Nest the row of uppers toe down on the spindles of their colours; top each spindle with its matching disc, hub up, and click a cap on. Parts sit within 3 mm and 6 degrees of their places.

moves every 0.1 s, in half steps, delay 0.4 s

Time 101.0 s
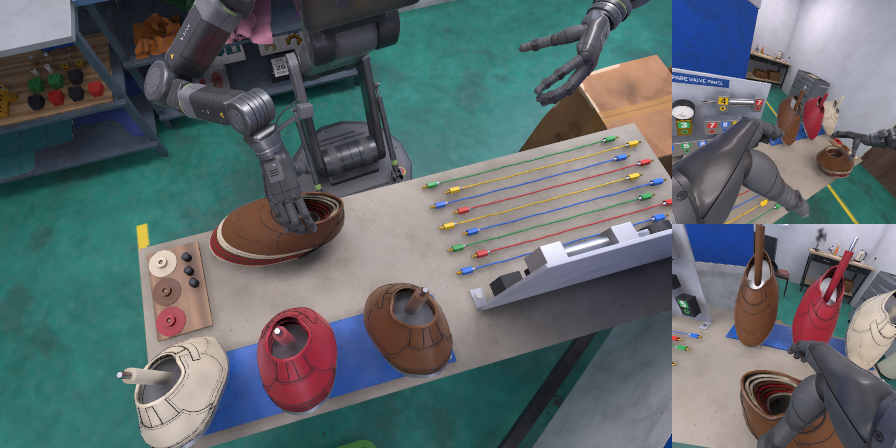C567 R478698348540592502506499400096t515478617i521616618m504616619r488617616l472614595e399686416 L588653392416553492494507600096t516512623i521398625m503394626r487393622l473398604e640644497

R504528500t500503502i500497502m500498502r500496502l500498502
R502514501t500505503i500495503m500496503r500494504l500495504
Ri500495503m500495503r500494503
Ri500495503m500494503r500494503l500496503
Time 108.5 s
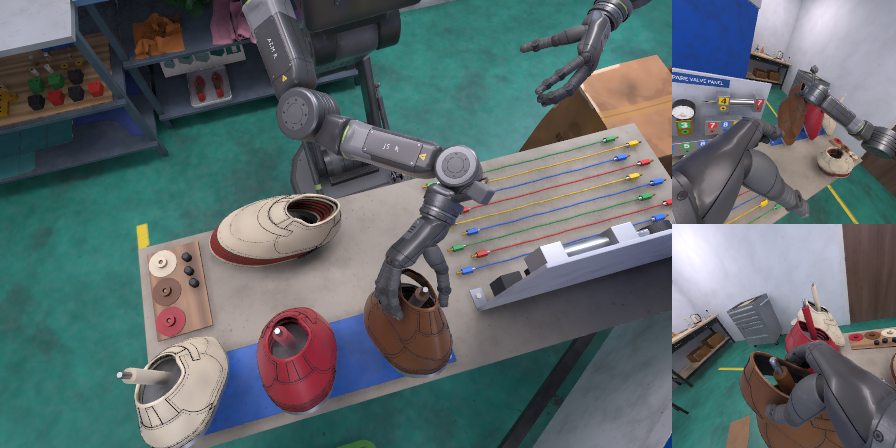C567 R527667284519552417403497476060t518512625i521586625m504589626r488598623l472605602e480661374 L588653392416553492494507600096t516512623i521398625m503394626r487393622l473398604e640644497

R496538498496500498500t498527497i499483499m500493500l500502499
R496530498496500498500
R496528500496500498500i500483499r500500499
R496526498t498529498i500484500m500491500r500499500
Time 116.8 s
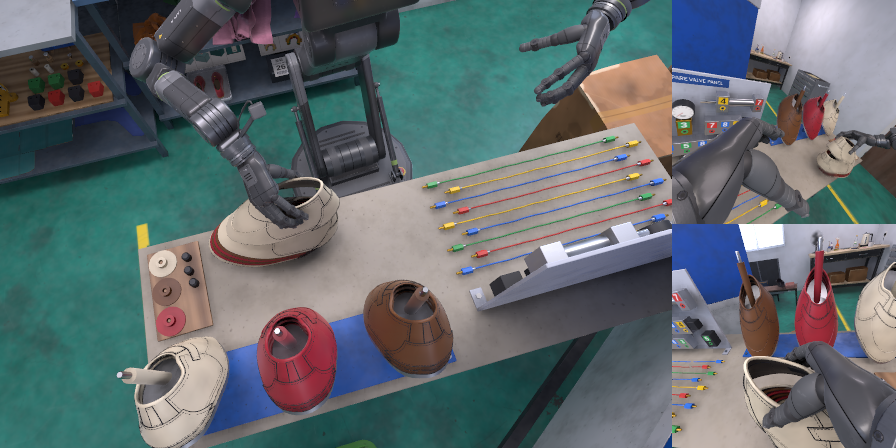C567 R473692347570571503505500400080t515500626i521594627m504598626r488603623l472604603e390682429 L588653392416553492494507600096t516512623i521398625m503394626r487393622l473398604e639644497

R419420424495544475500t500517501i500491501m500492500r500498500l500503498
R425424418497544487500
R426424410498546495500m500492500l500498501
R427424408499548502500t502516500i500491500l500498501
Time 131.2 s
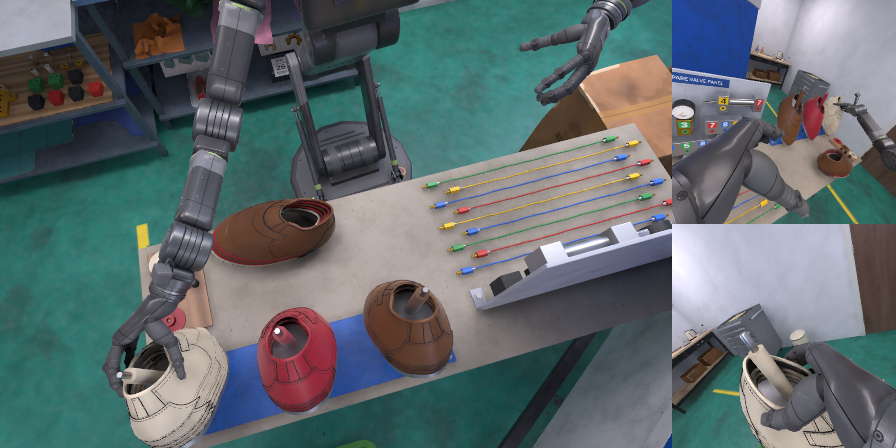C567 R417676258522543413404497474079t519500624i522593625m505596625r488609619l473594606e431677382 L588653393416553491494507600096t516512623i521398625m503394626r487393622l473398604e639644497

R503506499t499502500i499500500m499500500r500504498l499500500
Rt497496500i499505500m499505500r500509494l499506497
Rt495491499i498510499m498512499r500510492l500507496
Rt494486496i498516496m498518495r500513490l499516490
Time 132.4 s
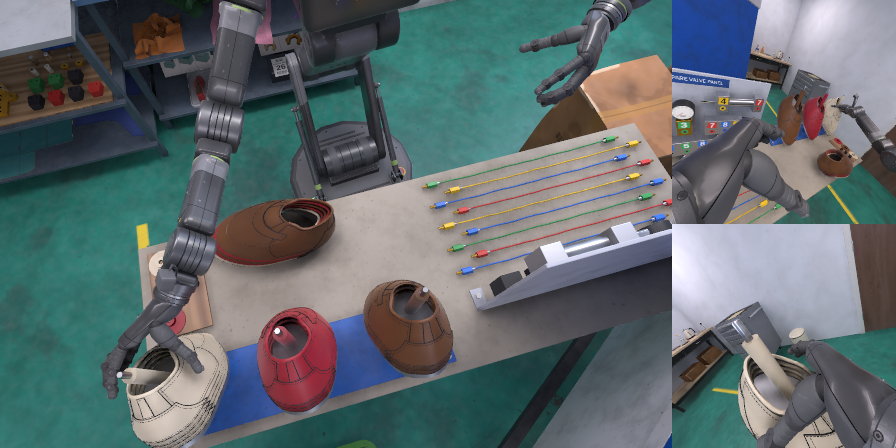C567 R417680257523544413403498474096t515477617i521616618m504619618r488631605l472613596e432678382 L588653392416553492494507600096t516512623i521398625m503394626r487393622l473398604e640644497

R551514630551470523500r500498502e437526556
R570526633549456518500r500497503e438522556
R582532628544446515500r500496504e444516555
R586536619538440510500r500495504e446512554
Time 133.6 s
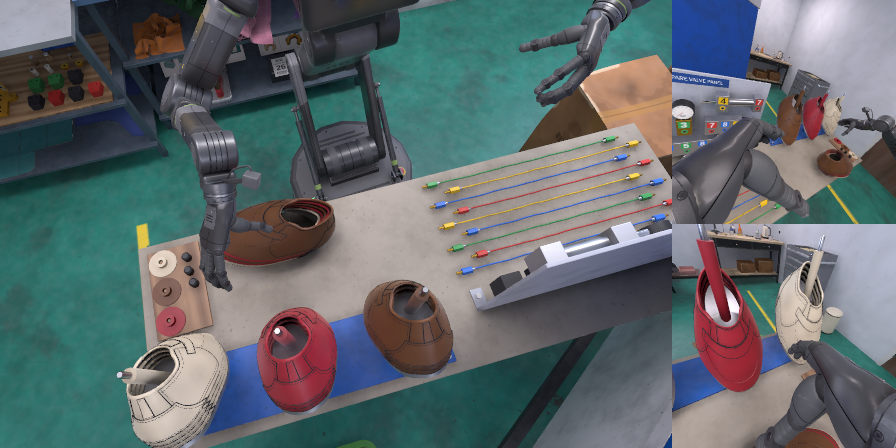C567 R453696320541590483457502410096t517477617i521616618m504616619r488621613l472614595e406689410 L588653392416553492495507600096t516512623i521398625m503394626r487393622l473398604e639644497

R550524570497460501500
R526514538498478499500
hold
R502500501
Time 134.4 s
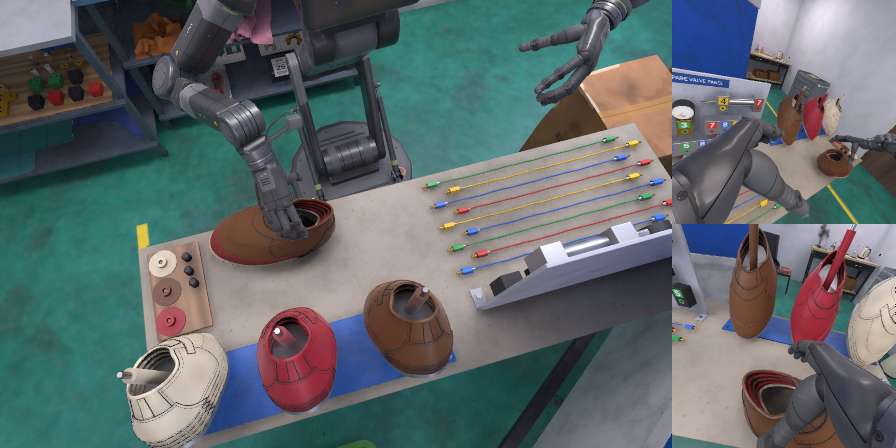C567 R473706348540591503508500400096t515478617i521616618m504616619r488617616l472614595e400690423 L588653392416553492494507600096t516512623i521398625m503394626r487393622l473398604e639644497

R506562501497502501500
R506560501
R504548500
R503534499t500501500i500499501m500498501r500498501l500498501
R501518498t500505502i500495503m500495503r500495503l500495504
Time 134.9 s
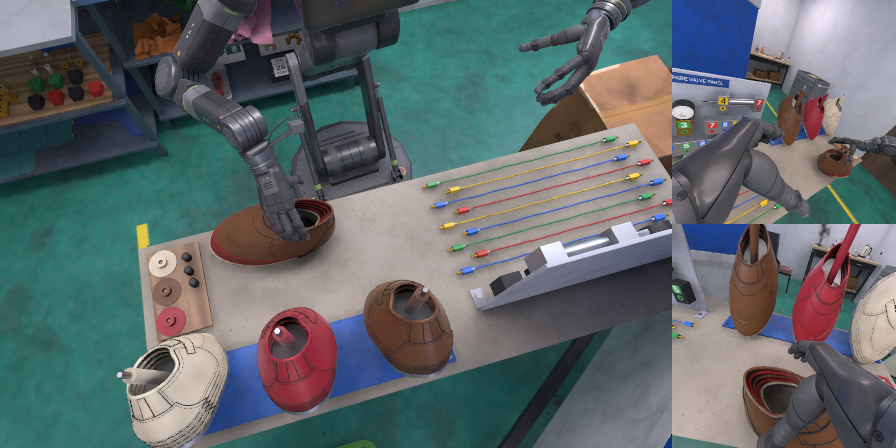C567 R474713348540591503507500400096t515478617i521616618m504616619r488617616l472614595e401693426 L588653392416553492494507600096t516512623i521398625m503394626r487393622l473398604e639644497

hold
Rt500503502i501494503m500495503r500495503l500495504
Ri501496503m500495503r500495503l500495504
Rt500501501i500496503m500495503r500495503
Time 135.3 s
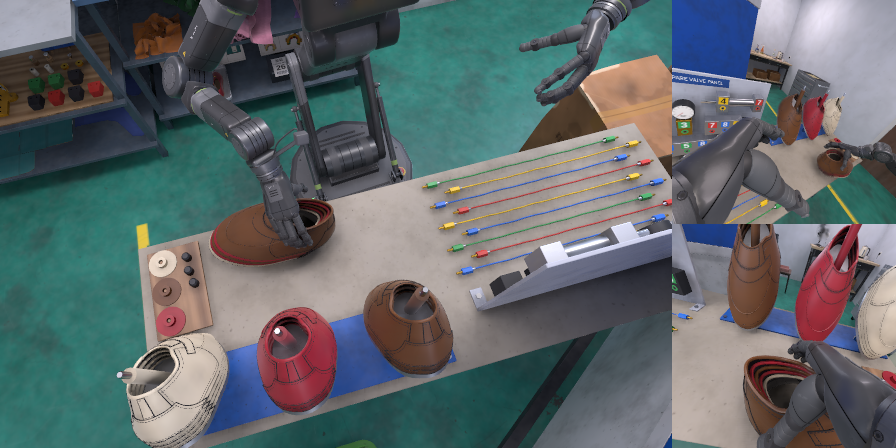C567 R475720348540592502507499400096t515479618i521615619m504614620r488615617l472611597e403695429 L588653393416553492494507600096t516512623i521398625m503394626r487393622l473398604e639644497

Rt500496498i500495503m500495502r499500500
Ri500493503m500495501r500501499l499500500
Ri500494502m500495500
Rm500499500
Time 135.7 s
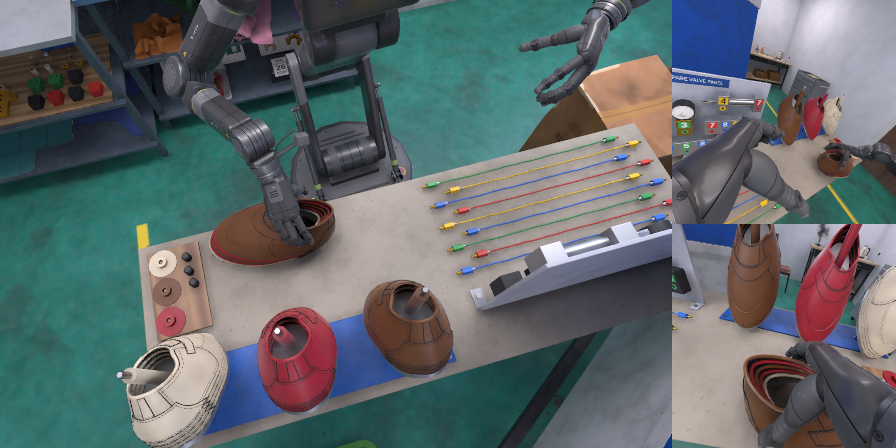C567 R475720348540592502507499400096t515482620i521610623m504608624r488610620l472606601e403695429 L588653392416553492494507600096t516512623i521398625m503394626r487393622l473398604e639644497

Rt500502501i500499500
Rt500508503i500499500m500498501r500499500
Rt500514505i500496501m500495501
Rt500519505i499492502m500494501r500498501
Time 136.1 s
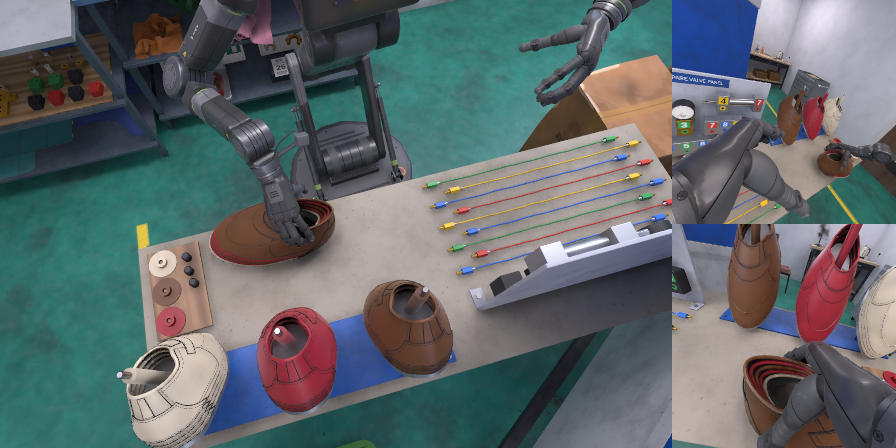C567 R475720348540592502507499400096t515478618i521601626m504605625r488611619l472606601e403695429 L588653392416553492494507600096t516512623i521398625m503394626r487393622l473398604e639644497

Rt500515503
Rt500513502i499493501m500494500
Rt500511502i499493501m500493500r500498501
R499498502501500498500t500511502i500492501m500492500
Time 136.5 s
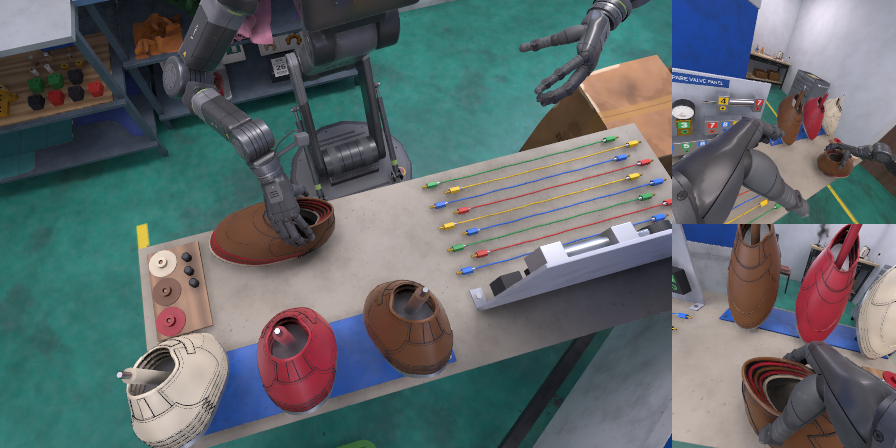C567 R475720348540592502507499400094t515491622i521597627m504603626r488610620l472606601e403695429 L588653392416553492494507600096t516512623i521398625m503394626r487393622l473398604e639644497

R498492499500500496500t499518504i500483499m500483499r500498501
R498486499499500493500m500484500
R497478501500500491500t500520504i499486499m500486500r500498501
R496468500500502487500i499489501m500488501r500496501
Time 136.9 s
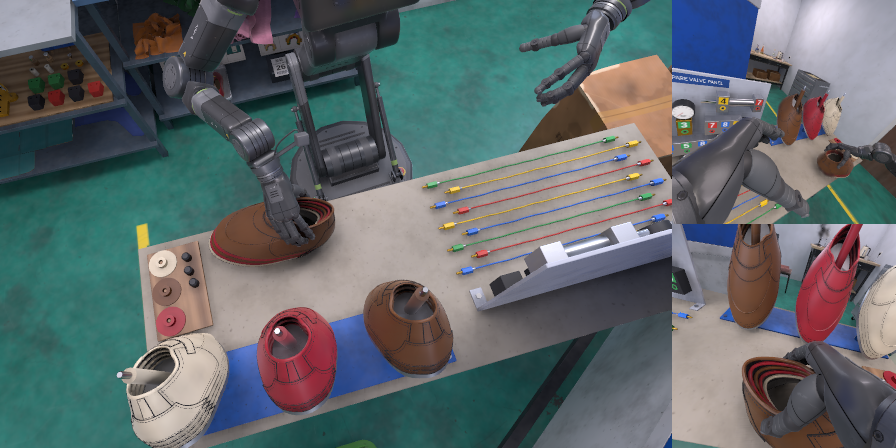C567 R475720348540591502507499400091t516494623i521597627m504603625r488608621l472606601e403695429 L588653392416553492494507600096t516512623i521398625m503394626r487393622l473398604e639644497

R494462499501502485500
R491456500500500482500
R489450499502500479500
R487446498503500477500
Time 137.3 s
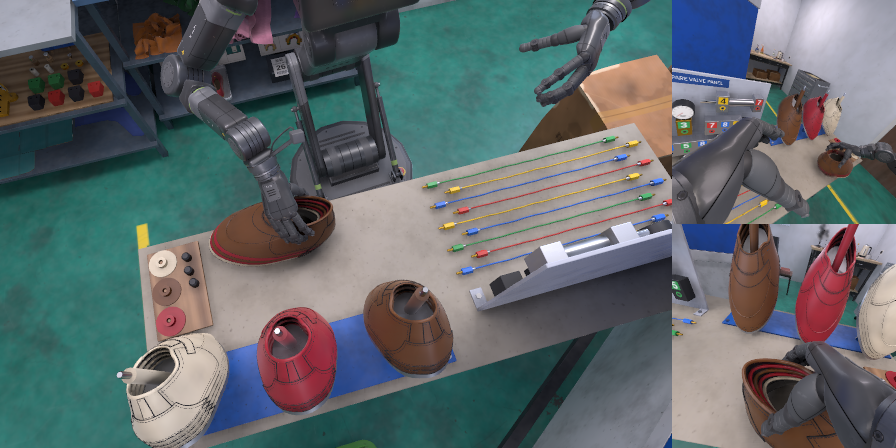C567 R474716348546589502507499400088t514493624i521594625m504600625r488606622l472606601e401694430 L588653392416553492494507600096t516512623i521398625m503394626r487393622l473398604e639644497

R483446498503500477500
R480452499503500477500t501515502i499489500r500499500
R477458497502500479500
R483474498501500485500
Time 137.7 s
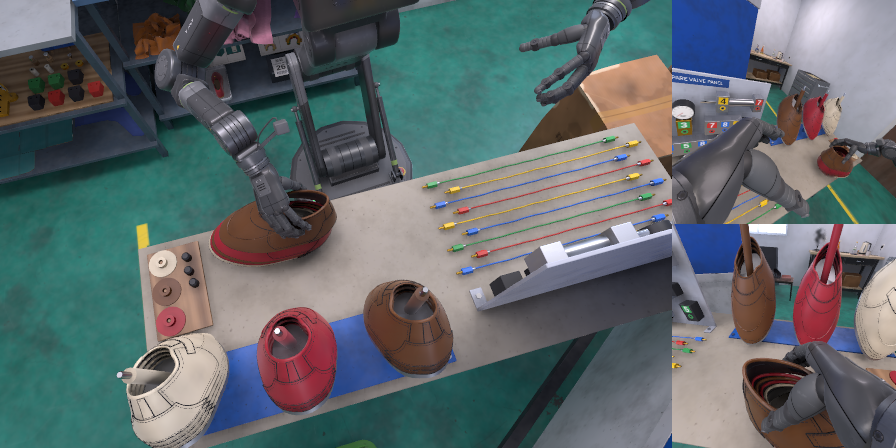C567 R473707348558582503507499400084t515496625i521593626m504598626r488604622l472606601e398691431 L588653392416553492494507600096t516512623i521398625m503394626r487393622l473398604e639644497

R492488498
Rt500515502i500490500m501491499r500499500
hold
hold
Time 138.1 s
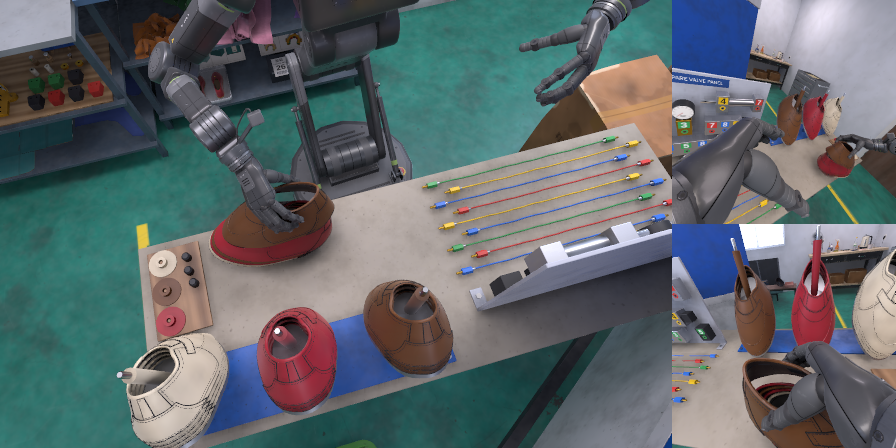C567 R469698348569573504507499400081t515497625i521591626m503596626r488603622l472606601e395689434 L588653393416553492494507600096t516512623i521398625m503394626r487393622l473398604e639644497

R480484486499512488500t500517502i500489500m500492500r500499500
R456464471498524477500t500518502m500492500r500498500
R433442460495536464500i499488500m500491500
R427430455495540457500
R437426451496538458500r500498500
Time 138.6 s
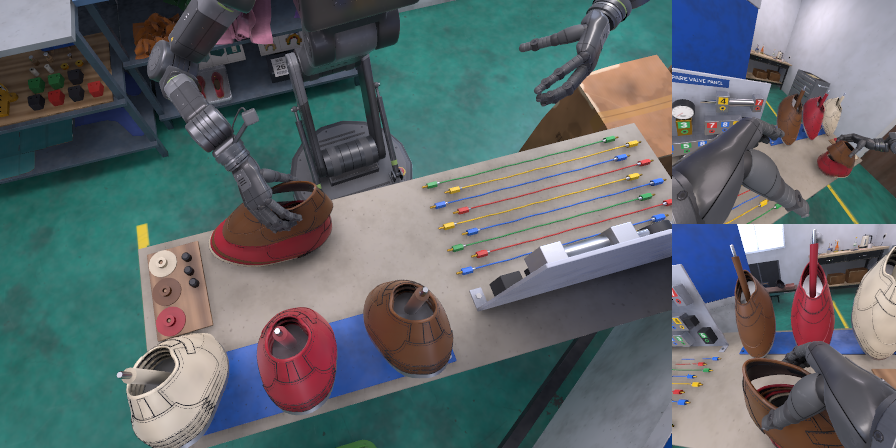C567 R469698348569572503506499400078t515498626i521589626m504594625r488602622l472606601e395690435 L588653392416553492494507600096t516512623i521398625m503394626r487393622l473398604e639644497

R460426451499532466500
R491422446504528473500
R518414442508524479500t500515501i500489500r499498500
R547408436512522484500
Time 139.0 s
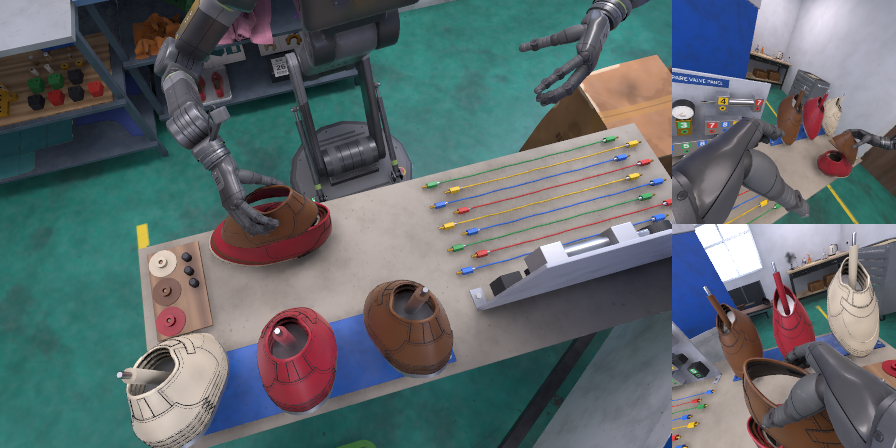C567 R459688341582556486485497401075t515500626i521588626m504593626r488600622l472606601e398693440 L588653392416553492494507600096t516512623i521398625m503394626r487393622l473398604e639644497

R569404434516520486500
R586410435519522485500t500515501i500489500m501492500r500498500
R596416438519524485500
R607426442516526486500
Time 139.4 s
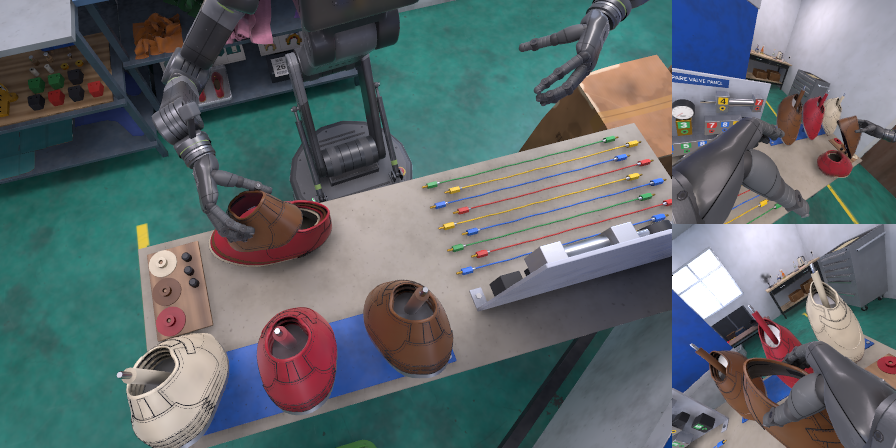C567 R456670328587538469465505407073t515502626i521587626m504592626r488598622l471606601e403694426 L588653393416553492494507600096t516512623i521398625m503394626r487393622l473398604e639644497

R615434443514528489500t502515500r500498500
R621444446511530492500
R622448447509532496500
R622458447506536501500t502516500i499490499m499493499r500498500
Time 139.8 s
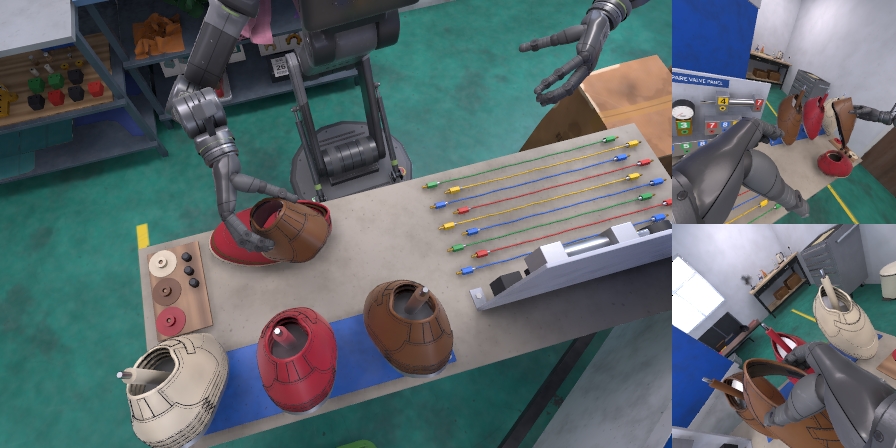C567 R473653315586534461452521414070t513502626i521586626m504590626r487596622l471606601e416688399 L588653392416553492494507600096t516512623i521398625m503394626r487393622l473398604e639644497

R620470448504538506500
R606490452502540514500t502516500i499489499m500493499r500498500
R589510455500542522500
R573536456500544531500t502517499i500489499m500493499r500498500
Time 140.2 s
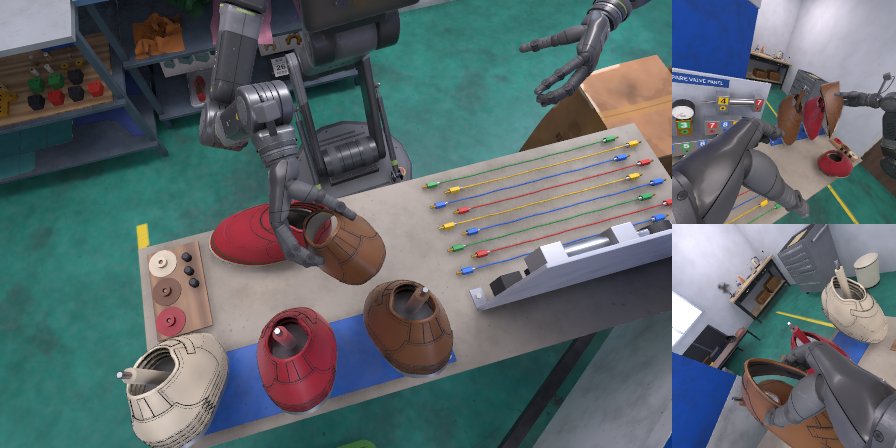C567 R497643303577534446437529428068t514504626i522585626m504589626r487594622l471606601e442679380 L588654392416553492495507600096t516512623i521398625m503394626r487393622l473398604e639644497

R561556459501544538500e595450494
R545564464504540538500e582454501
R528564471502532532500t502518499i500488499m500492499r500498500
R511562483502518519500
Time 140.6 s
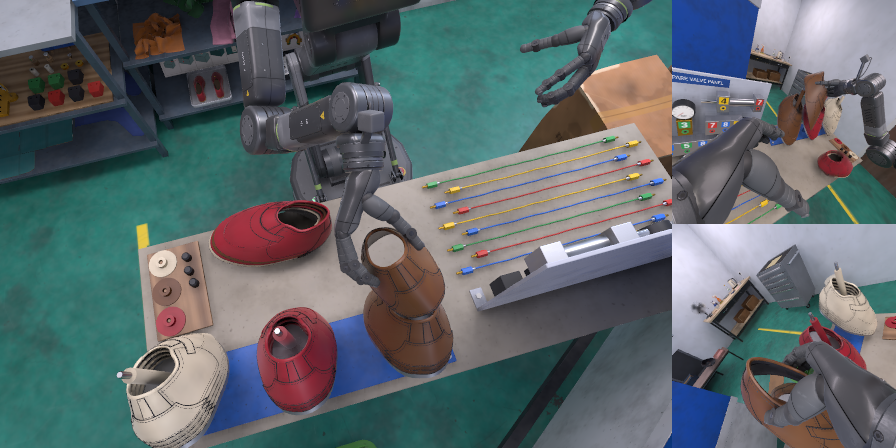C567 R517643293555542428417522449066t514505626i521584626m504588626r487592622l471606601e466669374 L588654392416553492494507600096t516512623i521398625m503394626r487393622l473398604e639644497

R502558492t502519499i500487499m500492499r500498500
R495554497500500500500i500487499m500492499r500497500
R496550498498500499500
R496548500496500498500t500520498i500487499m500492499
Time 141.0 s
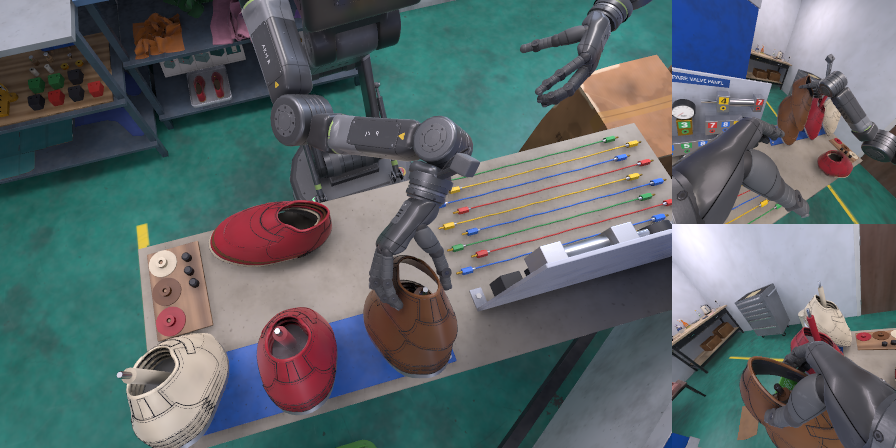C567 R525654286527552419405502470065t515505625i521584625m504587626r487590622l471606601e478663374 L588654392416553492494507600096t516512623i521398625m503394626r487393622l473398604e639644497

R497548501494500499500t498520498r500497500
R497550501494500499500
R498548499495500497500t498523499m500493500r500498500
R498540499496500496500
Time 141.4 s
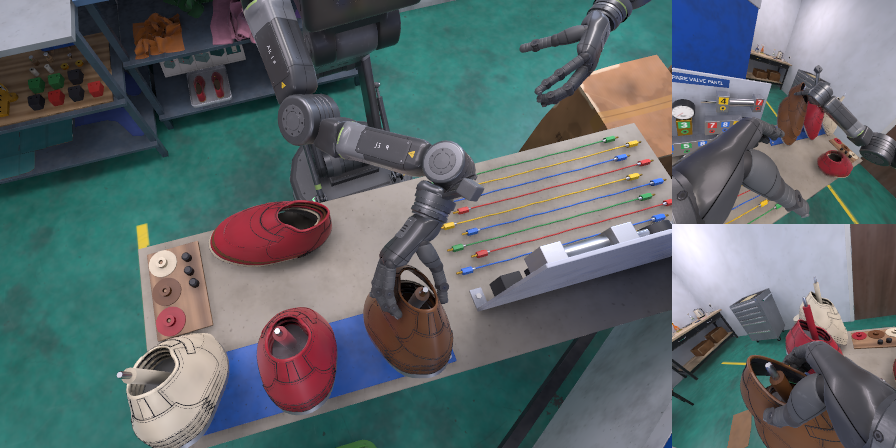C567 R525666285523552418404499472063t518505625i522582626m504585626r488587622l471606601e479667377 L588653392416553492494507600096t516512623i521398625m503394626r487393622l473398604e640644497

R497530501493500496500t498526500i499487499r500498500
R497528501495500497500
R498526499496500498500t498521500i499490499m500492499r500498500
R499520497t499508501i500496500m500496500r500498500
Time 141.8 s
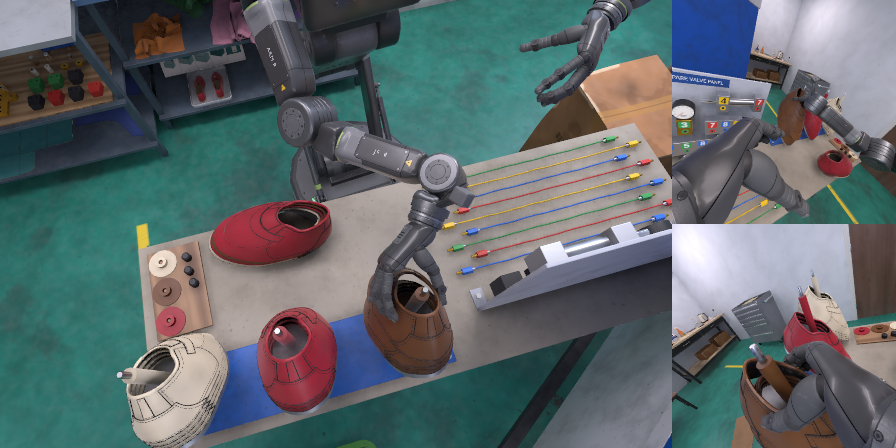C567 R525673285523548416404498473072t517498624i522583626m504587626r487590622l471606601e479671379 L588654392416553492494507600096t516512623i521398625m503394626r487393622l473398604e639644497

Rt499501500i500499500m500499500r500499500
Rt499500500i500499500m500499500r500499500l500502499
Rt499500500i500499500m500499500r500499500l500503498
Rt499500500i500499500m499500500r500500501l500503498
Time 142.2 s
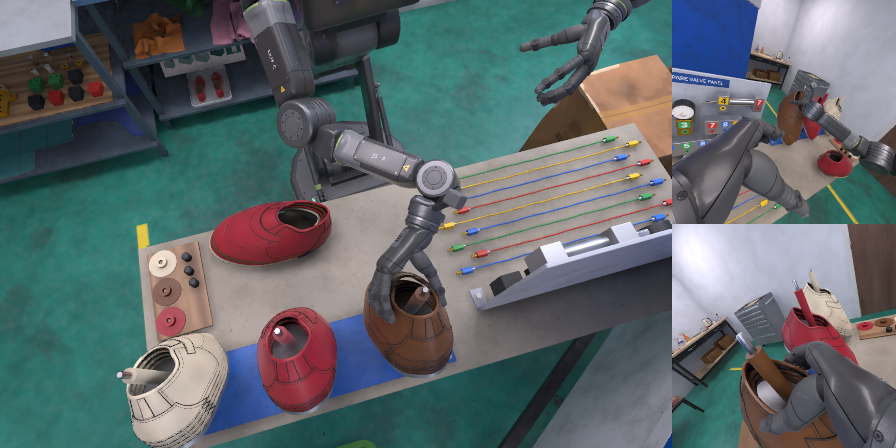C567 R525677285524543413404498473078t518495624i522586626m504591626r488594621l471606601e478674380 L588653393416553492494507600096t516512623i521398625m503394626r487393622l473398604e639644497

Rt498498500i500505500m499505500r500503501l500505496
Rt497494499i499512500m499512499r499508500l500507494
Rt496488496i499522496m499518498r499516498l499511490
Rt497484491i499521493m500518494r499520494l498513487
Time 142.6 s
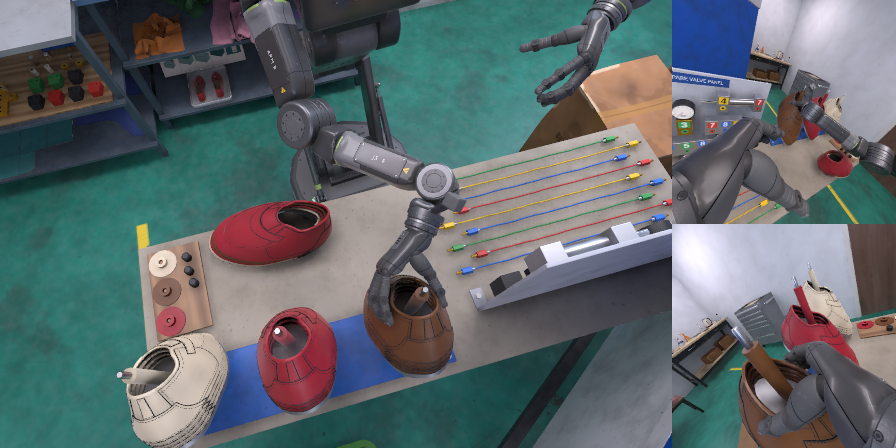C567 R525679284524544413404498473084t519492623i522589626m505593626r488596621l471608600e478674380 L588654392416553492494507600096t516512623i521398625m503394626r487393622l473398604e639644497

Rt501486491i499514493m500512494r500513494
Rt499495496i500508495r500505496
Rt501502501i500506496l499504495
R493498510510496498500t501504503l499502497e487500496
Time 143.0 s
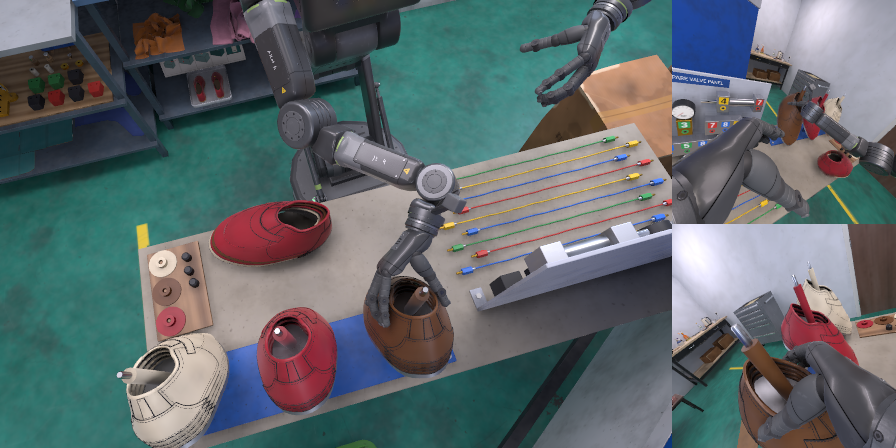C567 R525679284524544414404499473096t515482621i521607624m504608625r487609621l472615594e478674380 L588654392416553492494507600096t516512623i521398625m503394626r487393622l473398604e640644497

R488502525526492497500t502503502i500504497l500501499e476504495
R476506544544482497500i500504497l500499501
R461510556561470495500t499501500l500499502
R445516566566458493500l501497503
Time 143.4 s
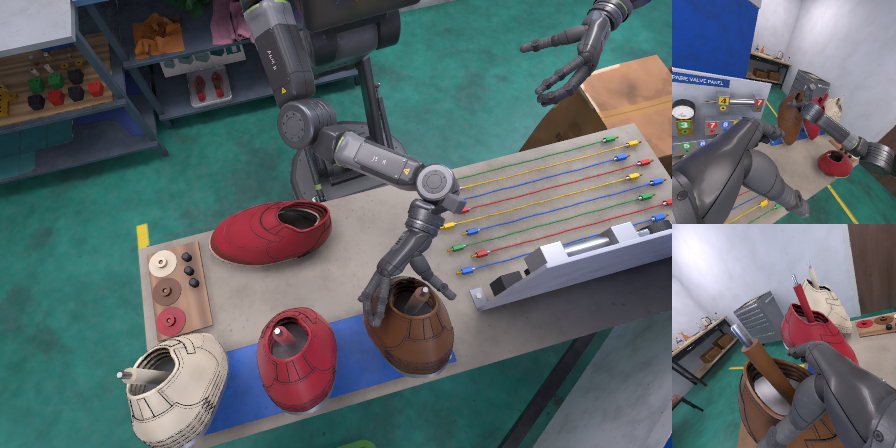C567 R525679285524545414404499473096t515475616i521614620m504617619r487617616l470623586e477674380 L588654392416553492494507600096t516512623i521398625m503394626r487393622l473398604e639644497

R429524570563446489500l501497504
R418532575554436486500l501497503e386536515
R406538581543426486500i501504497l500498502
R403540588527422487500l500497503
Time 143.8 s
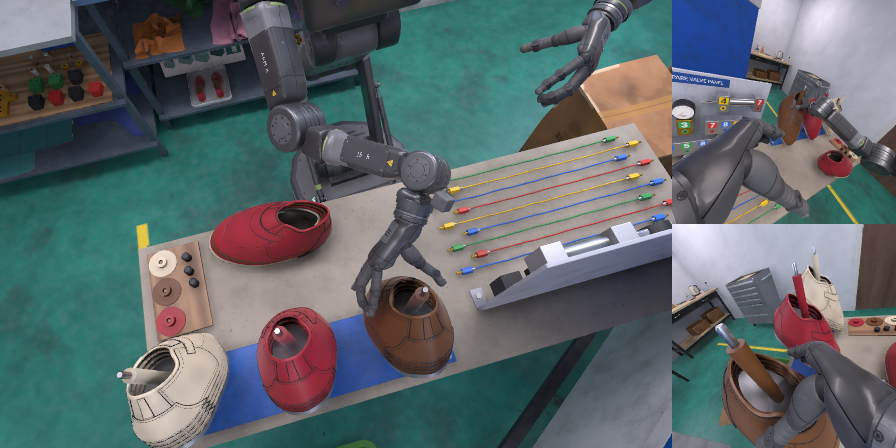C567 R521682294537568436409513461096t516477617i521614620m504617619r487617616l470622587e467678380 L588654392416553492494507600096t516512623i521398625m503394626r487393622l473398604e639644497

R400542593510422489500l500496503
R400544598493426496500i500504497l500497503
R402548599479428507500i500504497
R407548597465434516500i500504497
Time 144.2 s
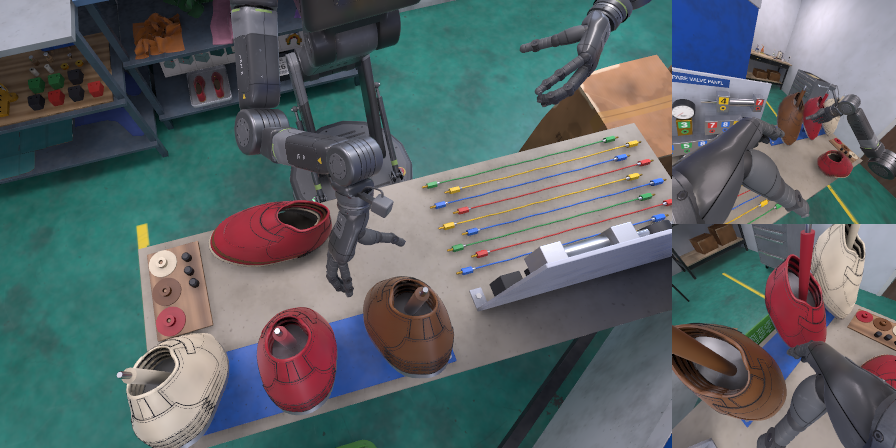C567 R506689311561578484435537434096t515478617i521614620m504617619r487617616l471618592e443686386 L588654392416553492494507600096t516512623i521398625m503394626r487393622l473398604e640644497

R413550595456438525500i500504497
R428544587456448530500i500504497
R446536569462460530500i500504497
R464524545475474523500i500504497
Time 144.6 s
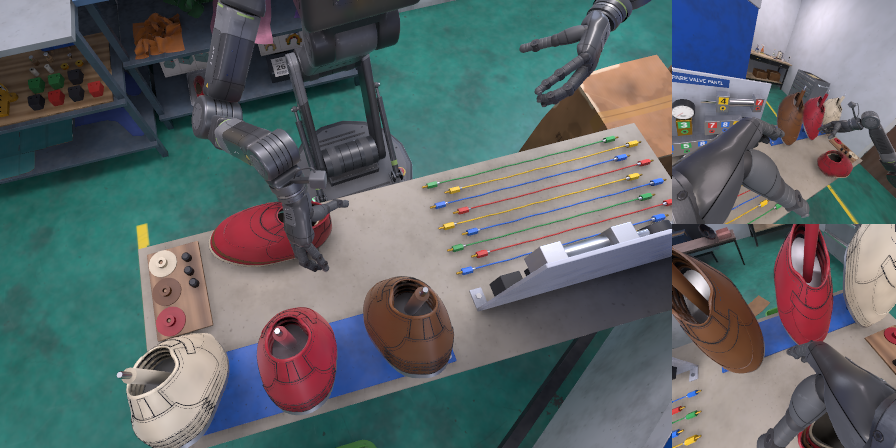C567 R487698331562578510475531408096t515478617i521615620m504617619r487617616l471614595e414692405 L588653392416553492494507600096t516512623i521398625m503394626r487393622l473398604e639644497

R483512521488488512500i500504497
R496504504i500504497
Ri501504497
Ri501504497
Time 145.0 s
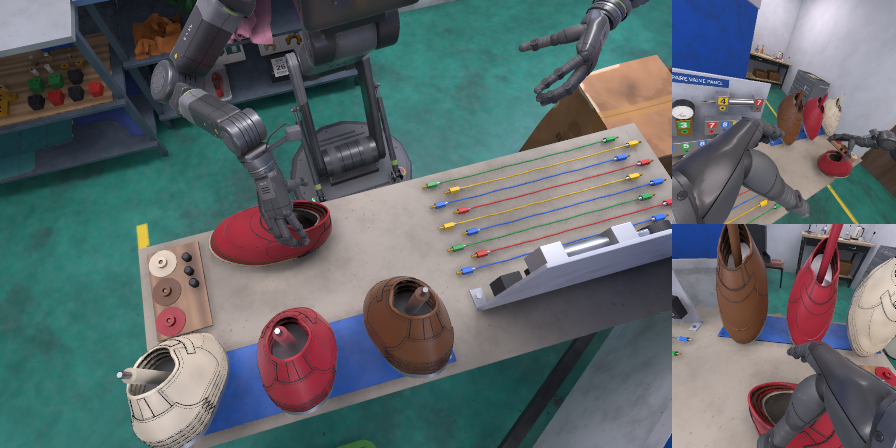C567 R473707346543590503504502400096t515478617i521615620m504617619r487617616l471614595e396687423 L588653393416553492494507600096t516512623i521398625m503394626r487393622l473398604e639644497

R501504498i501504497
R501526498i500504497
R503550499i500503497
R504564500501500498500i500503497
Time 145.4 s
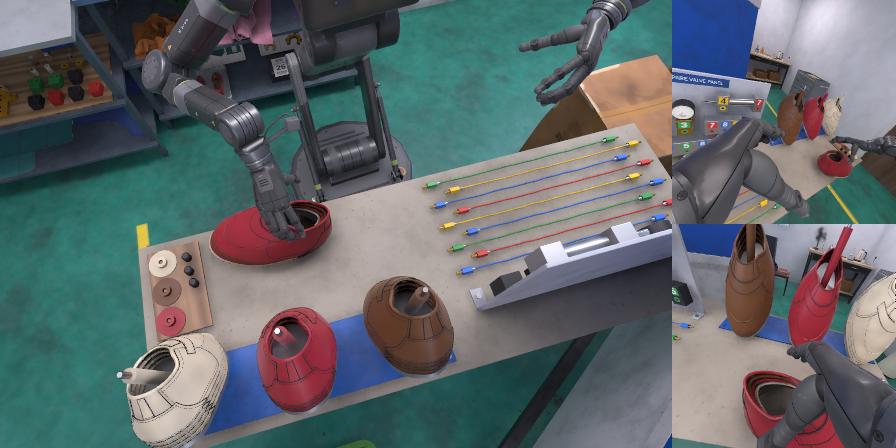C567 R471708348540592501507498400096t515478617i521615620m504617619r487617616l471614595e395686425 L588653392416553492494507600096t516512623i521398625m503394626r487393622l473398604e640644497

R505560498i500503497
R503546499i500504497
R503530499t500503502i500494503m500497502r500497502l500497502
R500514500t500505503i500487505m500495503r500494503l500495504
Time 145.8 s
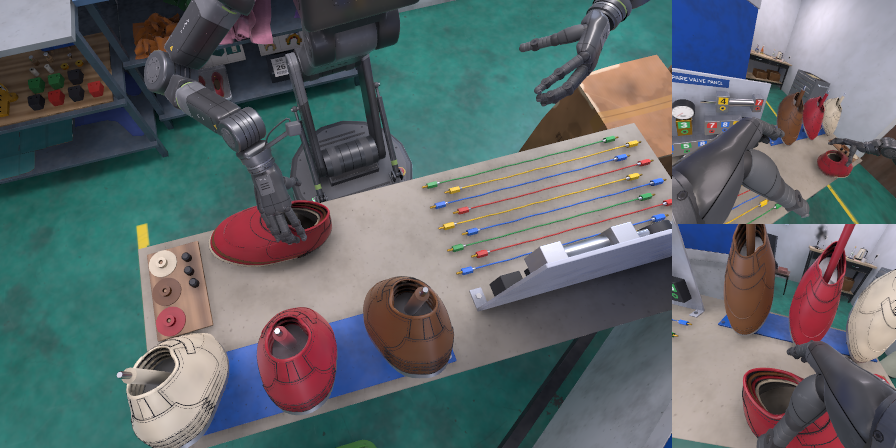C567 R472714348540592502507499400096t515478617i521615620m504617619r487617616l471614595e397689427 L588653392416553492494507600096t516512623i521398625m503394626r487393622l473398604e640644497

R500506500m500495503r500494503
Rm500495503r500495503l500495503
Rt500505503i500497501m500495503r500496503l501495504
Ri500494500m500495502r500496503l500494504
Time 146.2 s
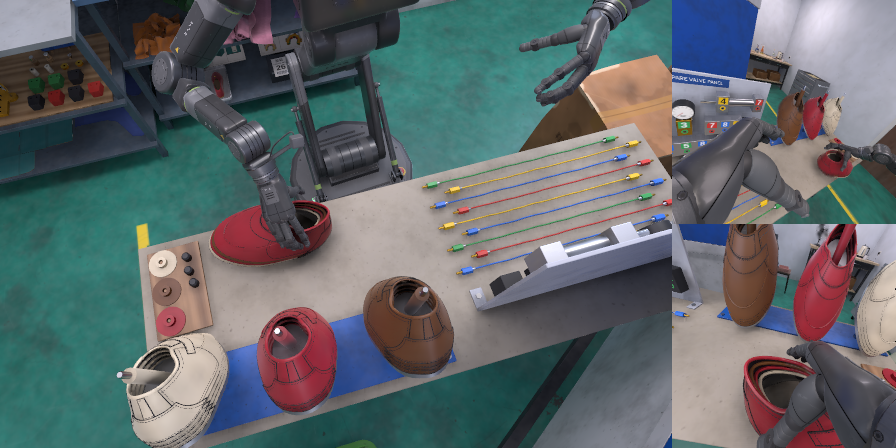C567 R473723348541591502507499400096t515479618i521611622m504615620r487616617l472612597e399691430 L588653392416553492494507600096t516512623i521398625m503394626r487393622l473398604e639644497

Rt500505502m500494501r500500499l500501500
Rt500506502i500501500m500495501r500501499l500501499
Rt500505502i500503500
Rm500494500
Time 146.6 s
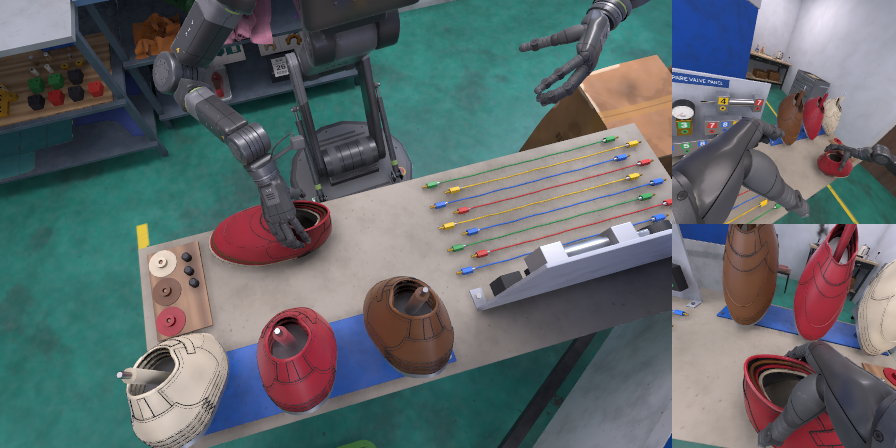C567 R472723348541591501507499400096t515484621i521601625m504609624r487611620l472606601e399691430 L588653392416553492494507600096t516512623i521398625m503394626r487393622l473398604e639644497

Rt500498499m500499500l500499501
Rt500506501i500496501m500498500r500498500l499498501
Rt500515503i500491502m500496501r500497501
Rt500520504i500489502m500494501
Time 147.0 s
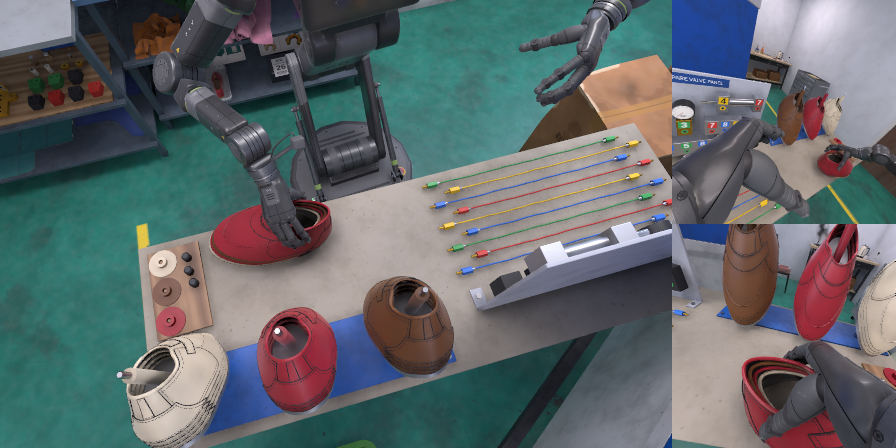C567 R472723348541591501507499400096t515489623i521601625m504604625r487611619l472606601e399691430 L588653392416553492494507600096t516512623i521398625m503394626r487393622l473398604e639644497

Rt500517503m500493501l500502499
R498494499501500498500t500519503i500488500m500489500
R499490497500500496500r500498501l501500500
R499482497500500491500i499488501l500498501
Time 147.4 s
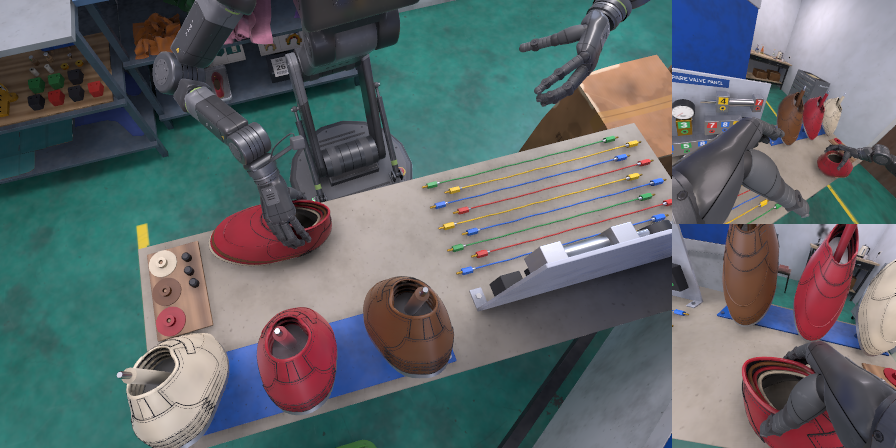C567 R472723348541591502507499400092t516493624i521598626m504604625r487609620l472604602e399691430 L588653392416553492494507600096t516512623i521398625m503394626r487393622l473398604e639644497

R496476498501500489500
R494466499502500487500l500501500
R494462499501500485500
R492454498501500480500r500498501
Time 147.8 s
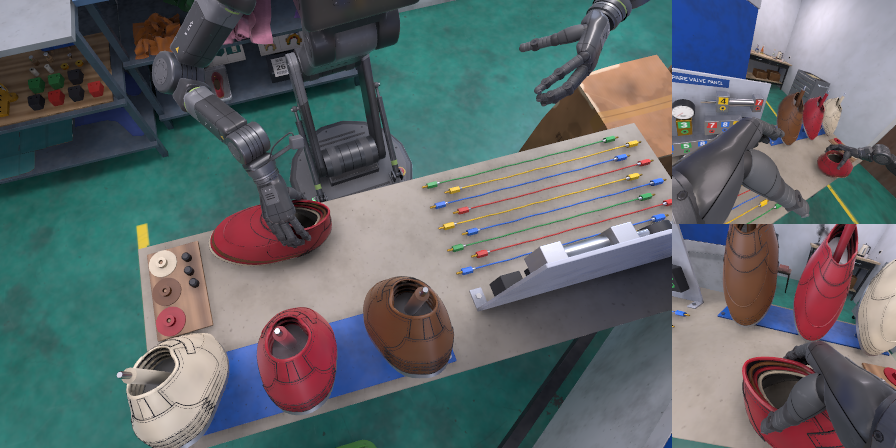C567 R472722348542591502507499400090t515494625i521596625m504603625r487608621l472605602e398691430 L588653392416553492494507600096t516512623i521398625m503394626r487393622l473398604e639644497

R489450499502500479500i500489501l500498501
R485446499503500477500r500496501
R483446498503500477500i500488500m501491500l499498501
R479452498501500476500t500517502l499498501
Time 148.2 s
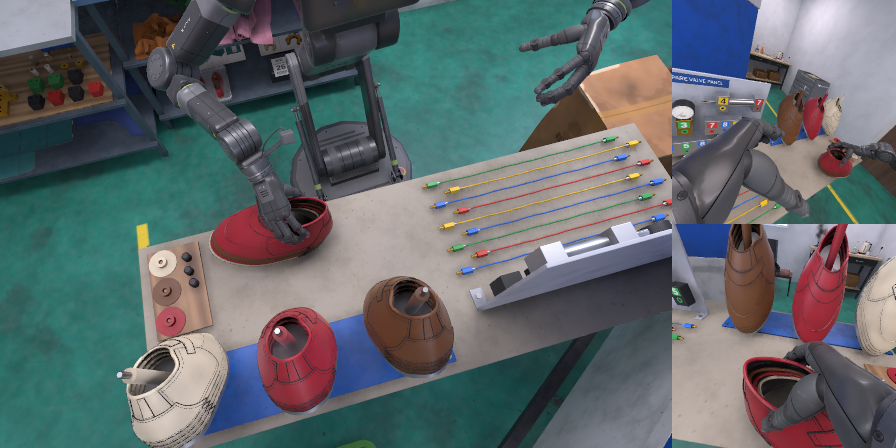C567 R472716348551586503507499400087t515496625i521596626m504601625r487607621l472605602e395688431 L588653392416553492494507600096t516512623i521398625m503394626r487393622l473398604e639644497

R479462498502500479500
R485478499t499517502i500491501m500494501r500498500l500499501
hold
R499498497501500498500t499518501i500490500m500493500
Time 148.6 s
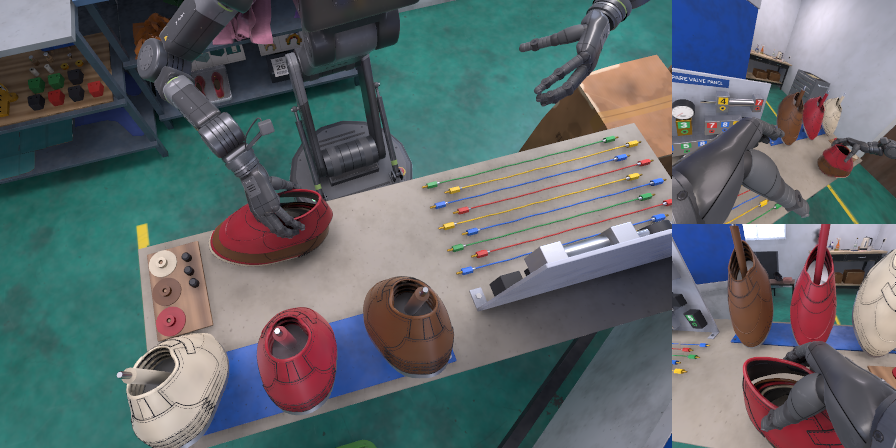C567 R469705348564577504507499400084t516497625i521593626m504599625r487604622l473601604e391684433 L588653392416553492494507600096t516512623i521398625m503394626r487393622l473398604e639644497

hold
hold
Rt500516501i500489501m500493500r500498500l500501500
R488490492499506493500t501519501i500488501m500492501
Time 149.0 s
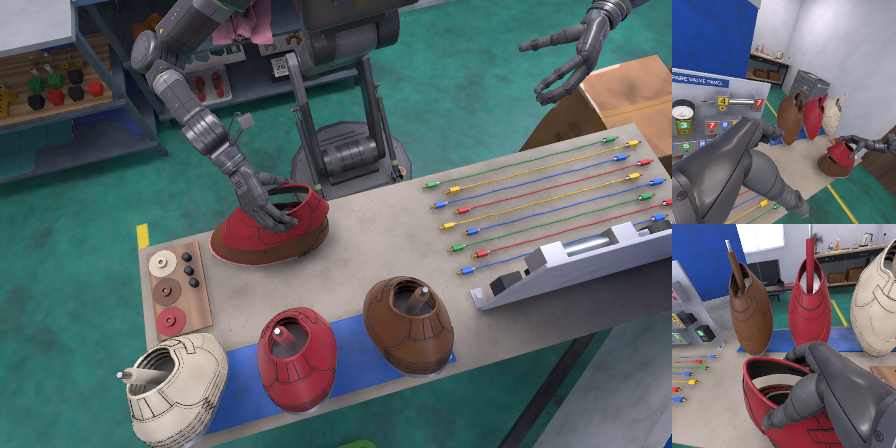C567 R467701348569572504507499400081t515499626i521593626m504598626r487602622l473599605e389682435 L588653393416553492494507600096t516512623i521398625m503394626r487393622l473398604e639644497

R470472480498518481500t501519500m500492500r500498500
R446450464496532467500r500498500l500498501
R428430451495542457500t501519500r500498500
R425416440496548453500i499488500m500493500r500498500l499498501
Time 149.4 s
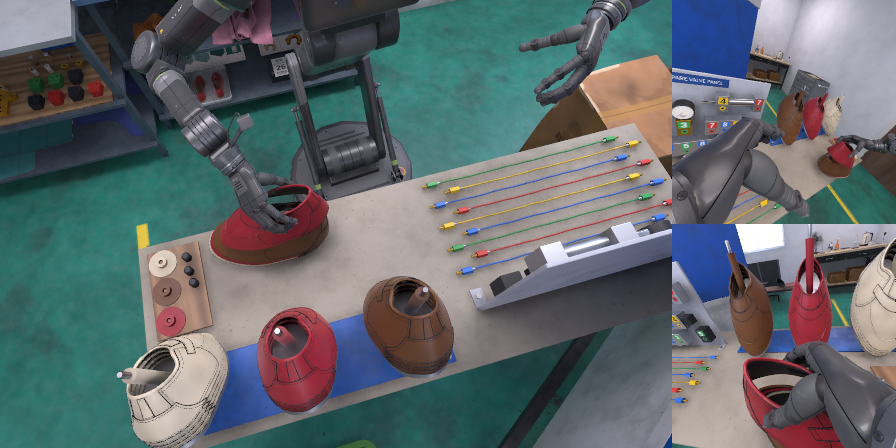C567 R467701347570571504507499400078t515500626i521591626m504596625r487601622l473600605e389683435 L588653392416553492494507600096t516512623i521398625m503394626r487393622l473398604e639644497

R440410432503548459500
R463406421512548468500t502518500m500492500r500497500
R487400409520550478500t502519500i500488500l500499501
R504398406521554484500
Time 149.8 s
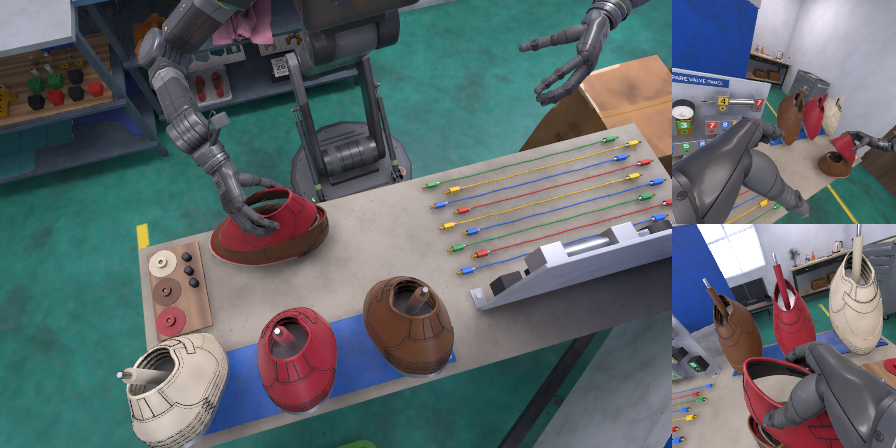C567 R456689339583553485484497401075t515502625i521590626m504595625r487599622l473597606e393688441 L588653393416553492494507600096t516512623i521398625m503394626r487393622l473398604e640644497

R513398411521558486500i500487500r500497500e531468361
R519404418517558488500e543456360
R523406418511560492500m500493499r500497500l500493503e564454358
R529406414504562493500e598458357
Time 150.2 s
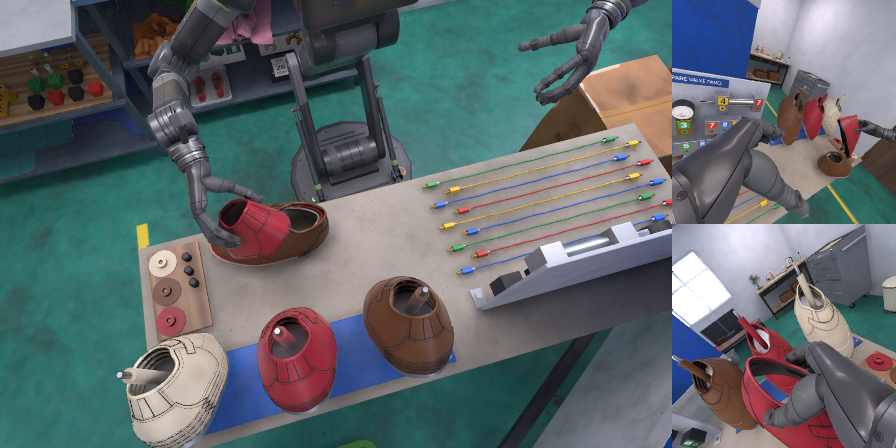C567 R450670323583539461453512412072t515504626i520589626m504593626r487597622l472595607e398688424 L588653393416553492494507600096t516512623i521398625m503394626r487393622l473398604e640644497

R539416412499556497500t501518499i500488499r500497500e619460369
R548428412496548504500t501519499r500497500l500499500
R554456418495536511500
R553484426496526516500t501520498i500487499m500493500r500497500
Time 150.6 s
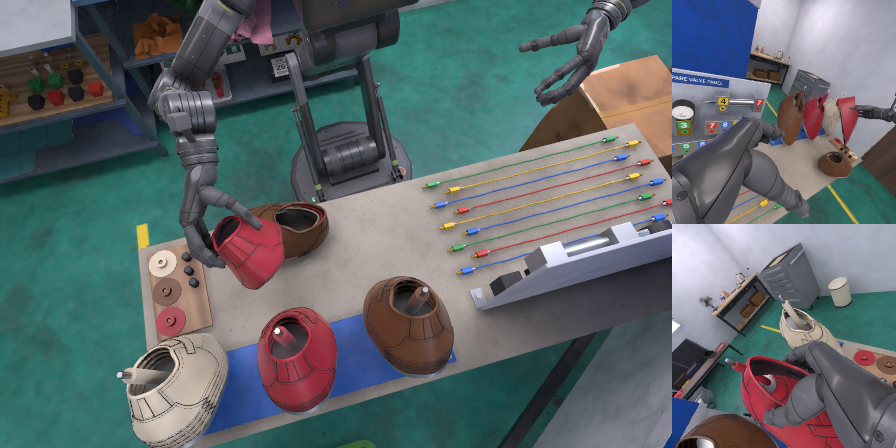C567 R453652305565539434424524439070t515504626i521587626m504591625r488594622l472592608e410680396 L588653392416553492494507600096t516512623i521398625m503394626r487393622l473398604e639644497

R551522429504520524500l500498501
R545552431510516529500t500520498i500486499m500492500r500497500l500497501
R538570441513510531500t500522498i500485499m500492499r500497500l500498501e553482479
R529574450513506529500e540488487
